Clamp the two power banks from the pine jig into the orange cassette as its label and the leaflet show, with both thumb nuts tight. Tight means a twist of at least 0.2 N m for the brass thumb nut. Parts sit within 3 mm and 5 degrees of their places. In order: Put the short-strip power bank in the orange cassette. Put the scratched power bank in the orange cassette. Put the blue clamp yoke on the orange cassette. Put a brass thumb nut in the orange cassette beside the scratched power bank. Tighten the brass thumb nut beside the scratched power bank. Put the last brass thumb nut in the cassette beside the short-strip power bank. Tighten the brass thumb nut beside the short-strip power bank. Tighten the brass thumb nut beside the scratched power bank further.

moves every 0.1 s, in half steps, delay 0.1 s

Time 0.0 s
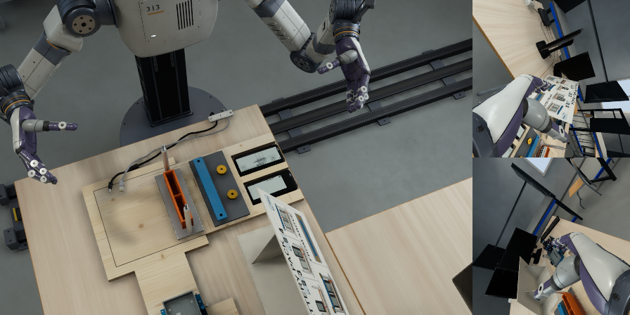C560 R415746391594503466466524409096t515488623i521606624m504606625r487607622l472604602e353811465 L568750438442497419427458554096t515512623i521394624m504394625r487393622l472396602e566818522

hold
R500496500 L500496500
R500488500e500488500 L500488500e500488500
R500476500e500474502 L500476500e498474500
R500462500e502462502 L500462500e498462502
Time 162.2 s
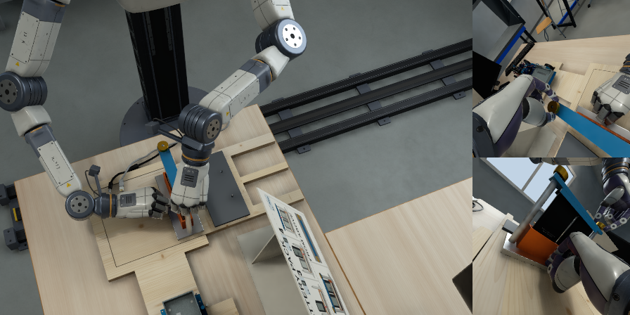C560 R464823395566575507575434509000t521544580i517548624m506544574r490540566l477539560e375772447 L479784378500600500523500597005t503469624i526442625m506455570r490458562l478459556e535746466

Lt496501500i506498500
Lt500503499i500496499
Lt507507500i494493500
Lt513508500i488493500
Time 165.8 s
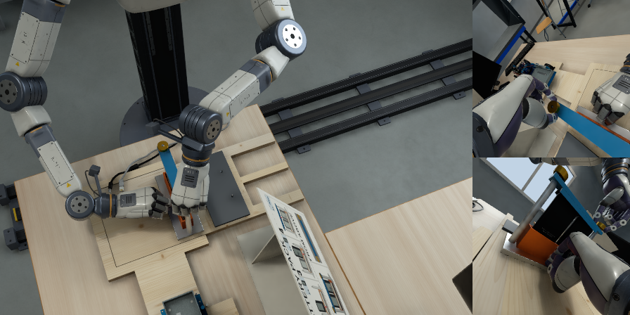C560 R464823395566575507575434509000t521544580i517548624m506544574r490540566l477539560e375772447 L479785378500600500523500597009t507472624i522439625m506455570r490458562l478459556e535747466

Lt505477496i497520493
Lt496497500i504502500
Lt495500500i506499500
Li505498499
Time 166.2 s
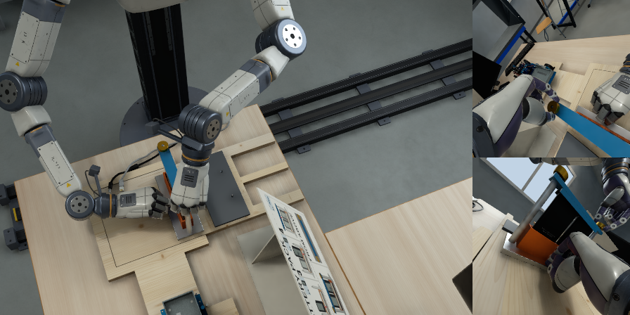C560 R464823395566575507575434509000t521544580i517548624m506544574r490540566l477539560e375772447 L479784378500600500523500597006t501469625i528442626m506455570r490458562l478459556e535747466

Lt501504499i499495499
Lt508507500i492493500
Lt514508500i487493500
Lt513505500i487495500
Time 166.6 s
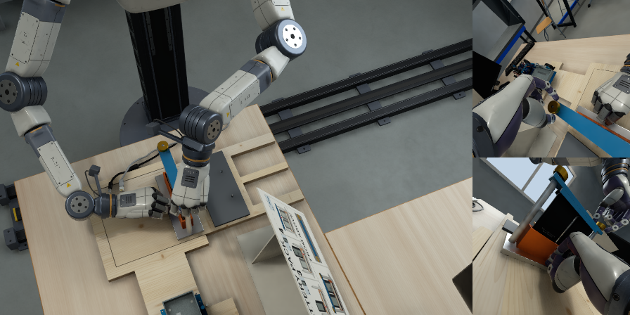C560 R464823395566575507575434509000t521544580i517548624m506544574r490540566l477539560e375772447 L479785378500600500523500597013t504474625i526436625m506455570r490458562l478459556e535747466

Lt509497499i493503499
Lt504486497i498513497
Lt503479495i502520495
Lt498480495i503520494
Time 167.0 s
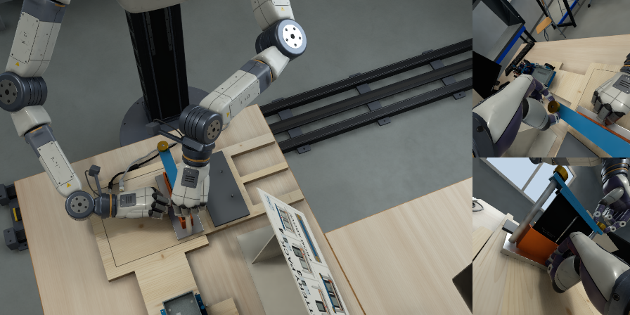C560 R464823395566575507575434509000t521544580i517548624m506544574r490540566l477539560e375772447 L479785378500600500523500597012t515473624i516437624m507456570r490458562l478459556e535747466

hold
Lt498480495
Lt499479494i503520492
Lt500478494i504520492
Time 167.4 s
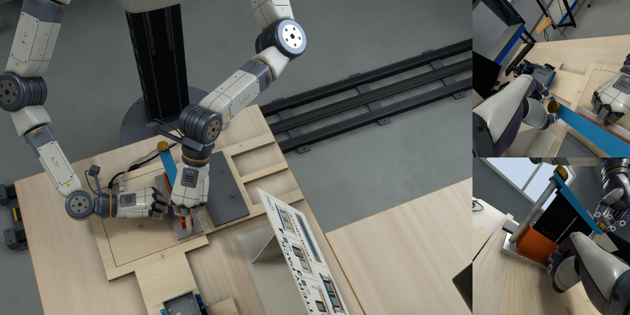C560 R464823395566575507575434509000t521544580i517548624m506544574r490540566l477539560e375772447 L479784378500600500523500597011t511473624i517438625m507456570r490458562l478459556e535747466

Lt501477495i504520493
Lt502476495i502520493
Li498520493
Lt506477496
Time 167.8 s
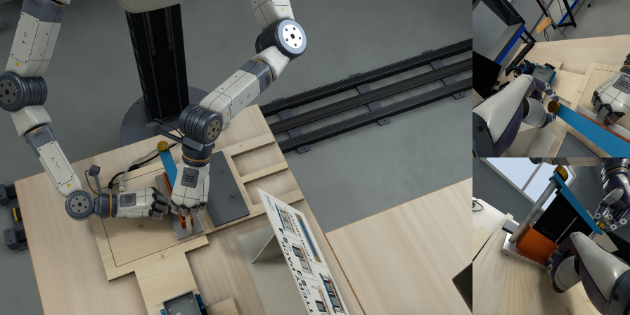C560 R464823395566575507575434509000t521544580i517548624m506544574r490540566l477539560e375772447 L479784378500600500523500597006t504469624i526442625m506455570r490458562l478459556e535747466

Lt498498500i502501500
Lt497501500i502498500
Lt497502500i504497500
Lt500503500i501496500
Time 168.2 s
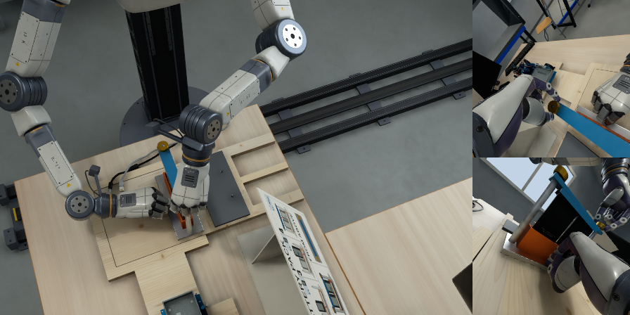C560 R464823395566575507575434509000t521544580i517548624m506544574r490540566l477539560e375772447 L479784378500600500523500597005t499468624i530442625m506455570r490458562l478459556e535747466

Lt506506500i495493500
Lt512508500i488492500
Lt515507500i486494500
Lt511501500i490500500
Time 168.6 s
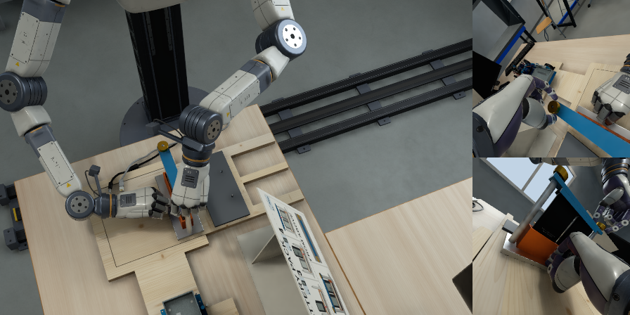C560 R464823395566575507575434509000t521544580i517548624m506544574r490540566l477539560e375772447 L479785378500600500523500597015t507475624i523434625m506455570r490458562l478459556e535747466

Lt506491498i496510498
Lt503481496i501518495
Lt502479495i503520494
Lt497480495i503519494
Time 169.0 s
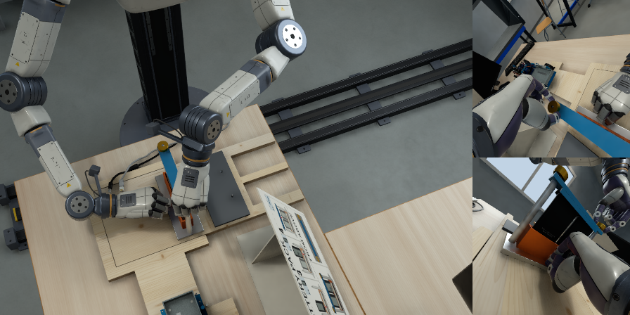C560 R464823395566575507575434509000t521544580i517548624m506544574r490540566l477539560e375772447 L479785378500600500523500597012t515473624i516437625m507456570r490458562l478459556e535747466

Li503519493
Lt497479494i503520492
hold
Lt501477495i503520493
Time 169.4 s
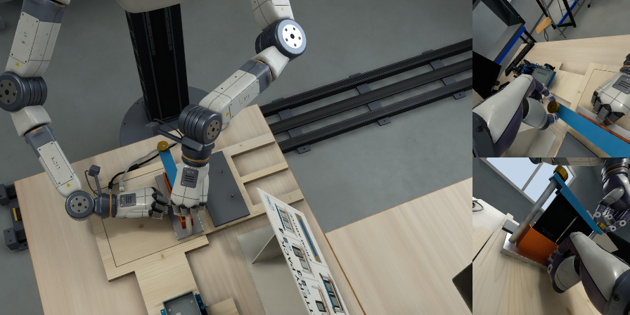C560 R464823395566575507575434509000t521544580i517548624m506544574r490540566l477539560e375772447 L479785378500600500523500597011t510473624i518438625m506455570r490458562l478459556e535747466

Lt502477495
Lt503476495i502520493
Li499520493
Li497520493
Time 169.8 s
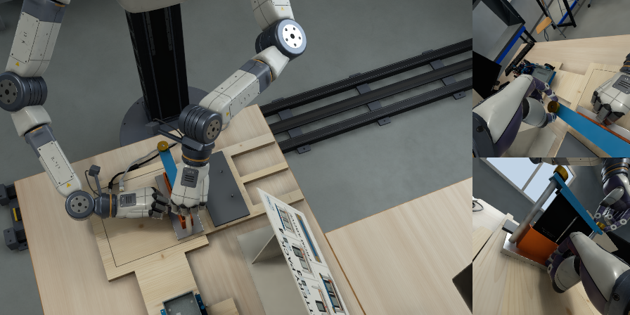C560 R464823395566575507575434509000t521544580i517548624m506544574r490540566l477539560e375772447 L479784378500600500523500597006t504469624i526441625m506455570r490458562l478459556e535747466

Lt497499500i503500500
Lt496501500i505498500
Lt497502500i503496500
Lt502505500i498494500
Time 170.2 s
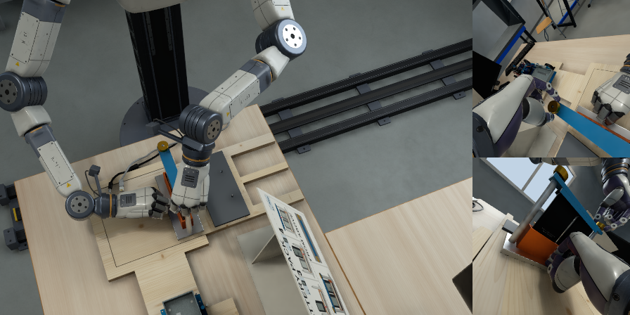C560 R464823395566575507575434509000t521544580i517547624m506544574r490540566l477539560e375772447 L479785378500600500523500597005t500469624i531442625m506455570r490458562l478459556e535747466

Lt510508500i491493500
Lt514507500i486493500
Lt513503500i488497500
Lt508495499i494505499
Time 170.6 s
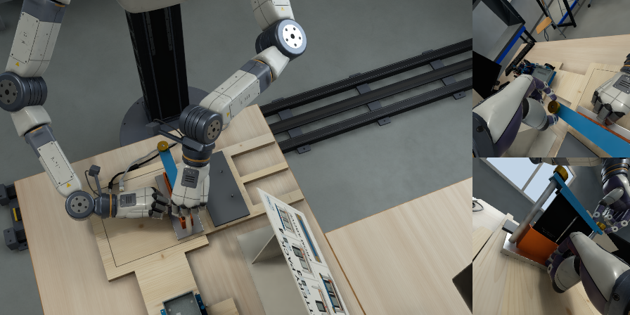C560 R464823395566575507575434509000t521544580i517548624m506544574r490540566l477539560e375772447 L479785378500600500523500597017t511476624i520434625m506455570r490458562l478459556e535747466

Lt504485497i499515496
Lt502479495i502520494
Lt498480495i503520494
Lt497480495
